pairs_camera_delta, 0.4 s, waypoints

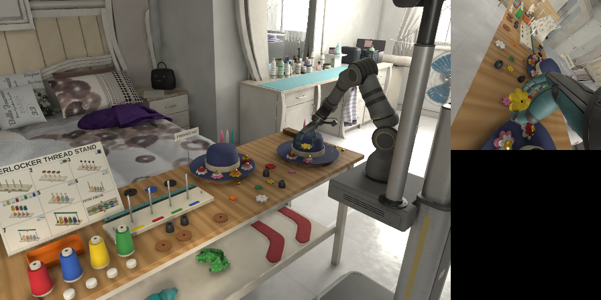R 383 -23 1613, 2 92 40, -98 9 -16, 49, tips 12 9 104, 20 71 105, 5 70 105. Base. Camera 784, -2 -91 -40

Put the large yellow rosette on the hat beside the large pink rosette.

position x=+118 y=-17 z=+80 rotation rx=-0.1 ry=-2.6 rz=-1.4 grip=-15 thumb thumb_x=+1 thumb_y=+15 thumb_z=-2 index index_x=-1 index_y=-8 index_z=-1 middle middle_x=+0 middle_y=-7 middle_z=-1
